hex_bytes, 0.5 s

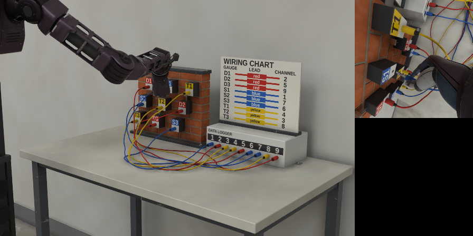R -69 338 2020, -29 35 89, 34 91 -24, 3, tips 15 29 105, 13 50 105, 6 38 52, -8 36 47, -19 35 43. Base. Camera 561, 0 22 98, 100 0 0

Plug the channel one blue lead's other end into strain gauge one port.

86D7FB83481179B7C3FFF7F27FE7F980C7FD800800800800800800800800800800800800800
